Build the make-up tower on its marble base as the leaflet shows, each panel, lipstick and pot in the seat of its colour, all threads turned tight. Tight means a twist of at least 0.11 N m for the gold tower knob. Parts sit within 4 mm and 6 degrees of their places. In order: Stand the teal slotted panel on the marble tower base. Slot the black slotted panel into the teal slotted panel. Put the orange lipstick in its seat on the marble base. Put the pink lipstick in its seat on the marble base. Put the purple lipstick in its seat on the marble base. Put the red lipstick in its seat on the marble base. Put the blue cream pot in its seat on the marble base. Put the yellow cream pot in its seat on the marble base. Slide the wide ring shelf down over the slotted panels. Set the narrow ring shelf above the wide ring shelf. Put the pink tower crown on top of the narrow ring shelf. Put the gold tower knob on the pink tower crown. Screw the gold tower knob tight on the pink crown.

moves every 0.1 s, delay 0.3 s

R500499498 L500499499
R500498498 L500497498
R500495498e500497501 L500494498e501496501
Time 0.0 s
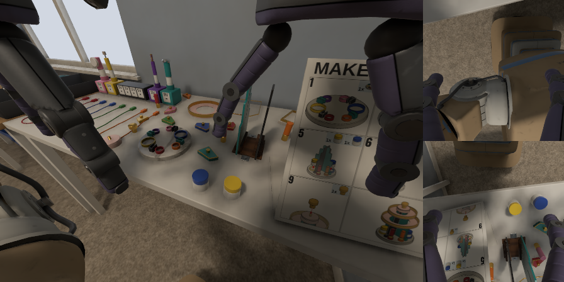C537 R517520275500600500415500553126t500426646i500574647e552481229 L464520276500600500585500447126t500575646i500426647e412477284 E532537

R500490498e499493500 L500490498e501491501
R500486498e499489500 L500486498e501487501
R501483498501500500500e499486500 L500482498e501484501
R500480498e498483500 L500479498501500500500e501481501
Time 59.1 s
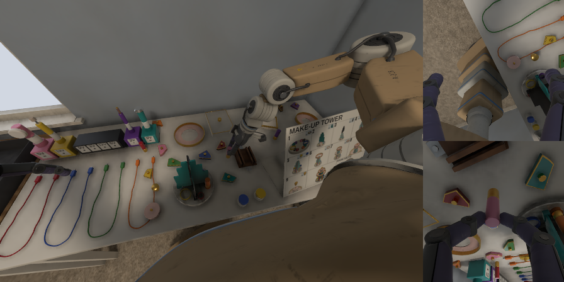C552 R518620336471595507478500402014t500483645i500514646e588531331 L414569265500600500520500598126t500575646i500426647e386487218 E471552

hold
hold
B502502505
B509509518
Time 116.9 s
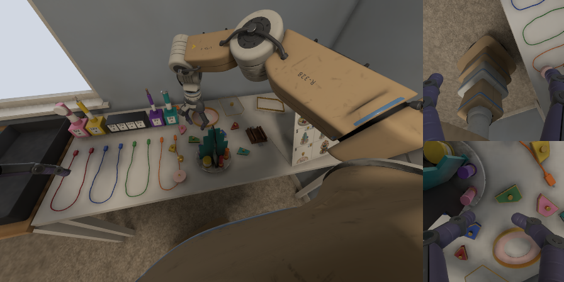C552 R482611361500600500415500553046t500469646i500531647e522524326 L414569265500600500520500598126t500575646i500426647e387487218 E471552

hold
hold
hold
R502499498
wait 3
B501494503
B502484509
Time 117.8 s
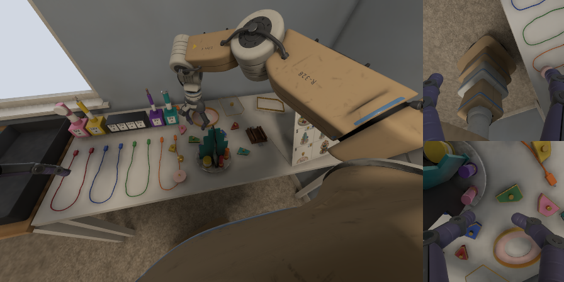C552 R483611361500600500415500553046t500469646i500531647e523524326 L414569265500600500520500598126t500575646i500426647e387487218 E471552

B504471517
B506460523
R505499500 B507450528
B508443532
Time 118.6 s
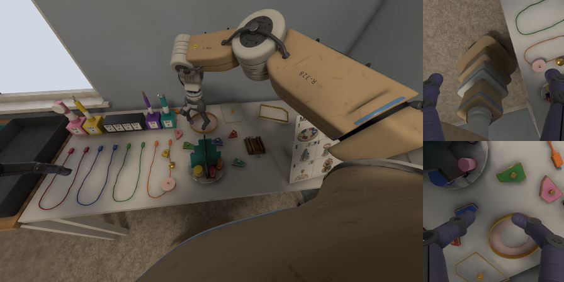C552 R483611361500600500415500553046t500469646i500531647e522524324 L415569265500600500520500598126t500575646i500426647e385486219 E471552

B510438536
B508445531
B507452527
B505462521
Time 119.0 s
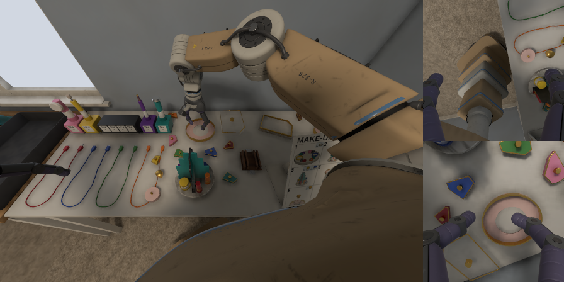C552 R483611361500600500415500553046t500469646i500531647e521524324 L414569265500600500520500598126t500575646i500426647e384487218 E471552

B504474515
B502486508
hold
hold
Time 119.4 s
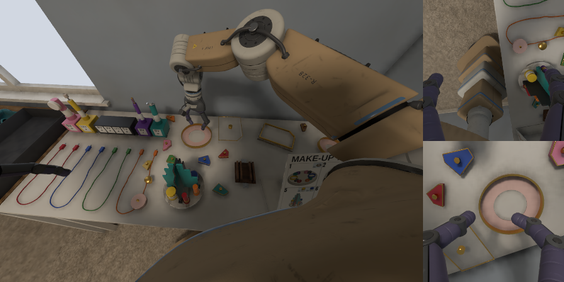C552 R482611361500600500415500553046t500469646i500531647e521524324 L414569264500600500520500598126t500575646i500426647e385487217 E471552

hold
hold
hold
R501503502503494502500
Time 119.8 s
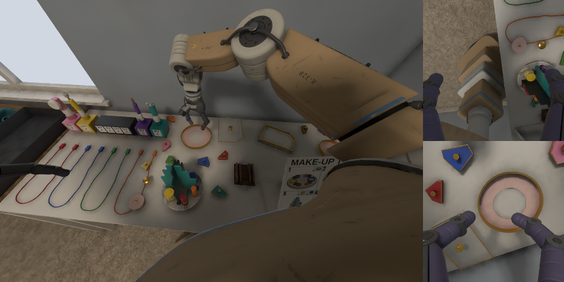C552 R483611361501600500415500553046t500469646i500531647e523524326 L414569265500600500520500598126t500575646i500426647e387487218 E471552

R500507504506487503500
R500511508511479504500
R499515510514473505500
R498518512517469504500
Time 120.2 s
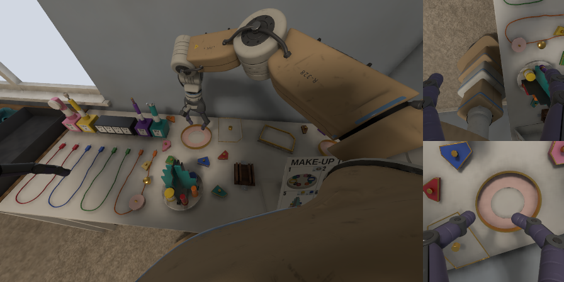C552 R482612362499600503412498548046t500469646i500531647e524524326 L414569265500600500520500598126t500575646i500426647e387487218 E471552

R498519513519468503500e518512509
R497519514520468501500e518519509
R497519514521469499500e516523508
R498521514522471498500e514526505
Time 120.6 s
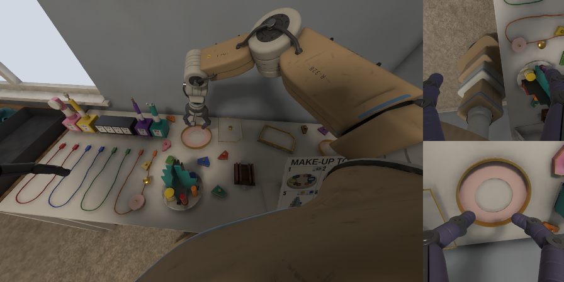C552 R481620367489597521401487509046t500469646i500531647e532524331 L414569265500600500520500598126t500575646i500426647e387487218 E471552

R498522512520474497500e513528504
R499522508515482497500e506527501
R500520504509491498500e502522499
R501512501504496500500e499513499
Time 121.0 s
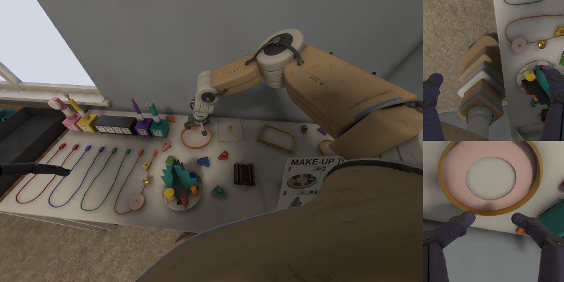C552 R479628374476588541408493462046t500469646i500531647e539533334 L414569265500600500520500598126t500575646i500426647e387487218 E471552

Re498504499
hold
R500498499500500500500
hold
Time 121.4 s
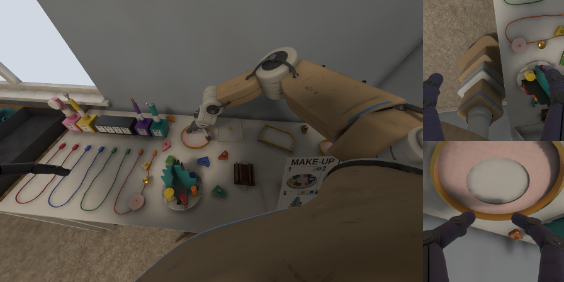C552 R479635376472584547413500450046t500469646i500531647e541541334 L414569265500600500520500598126t500575646i500426647e387487218 E471552

hold
Rt500489502i500511502
Rt500464500i500535500
Rt500444490i500553492
Rt500446481i500559480
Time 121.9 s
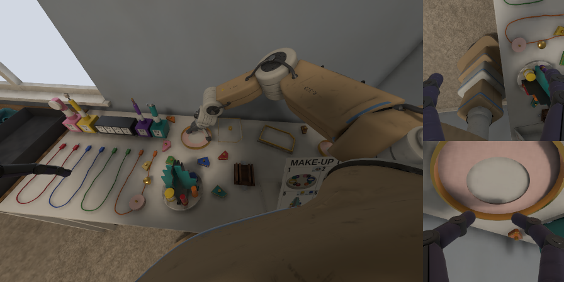C552 R479636376473584547413500450046t500469646i500531647e541541334 L414570265500600500520500598126t500575646i500426647e387487218 E471552

Rt500464480
R501499499i500522486
Ri500508494
Rt500494494
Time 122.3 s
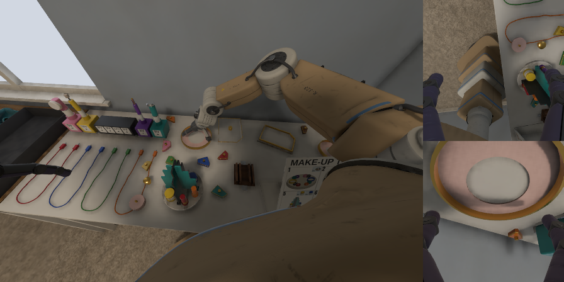C552 R478636376472584547413500450126t500415639i500580642e541541334 L414570265500600500520500598126t500575646i500426647e387487218 E471552

hold
R500503498
R499510497
R499516496
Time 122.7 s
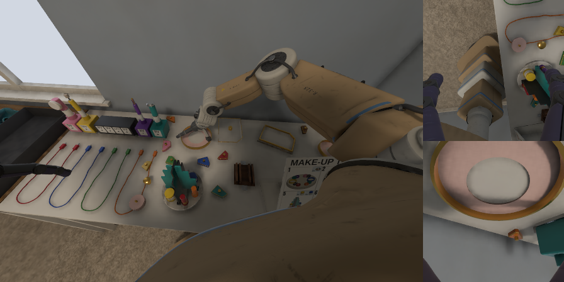C552 R479636376473584547413500450126t500399627i500602629e541541334 L414570265500600500520500598126t500575646i500426647e387487218 E471552

R500519497e498523496
R500520497e499524496
R501519498
R501512499
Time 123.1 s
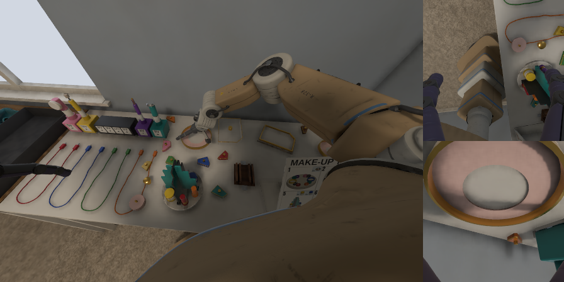C552 R478640375473584547413500450126t500399626i500603628e539545333 L414570265500600500520500598126t500575646i500426647e387487218 E471552

R501505499
hold
hold
hold
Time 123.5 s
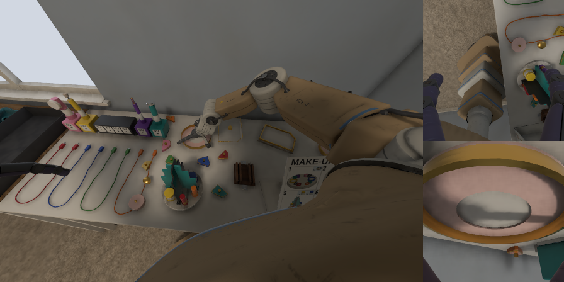C552 R478647375473584547413500450126t500399626i500603628e539551332 L414569265500600500520500598126t500575646i500426647e387486218 E471552

hold
hold
R500498500
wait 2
R501498499t500501501i500498501
Rt500512510i500486509
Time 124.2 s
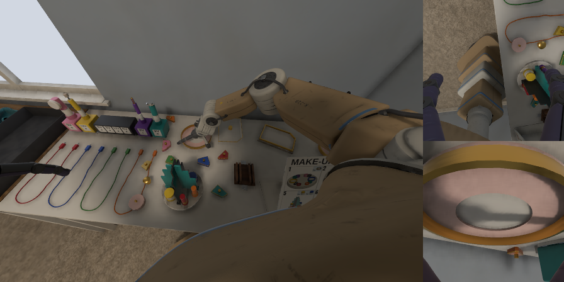C552 R478648375472584547413500450126t500399626i500603628e539552332 L414569265500600500520500598126t500575646i500426647e387486218 E471552

hold
Rt500501501i500497502
Rt500505503i500489506
Rt500516508i500472512
Rt500528512i500454514
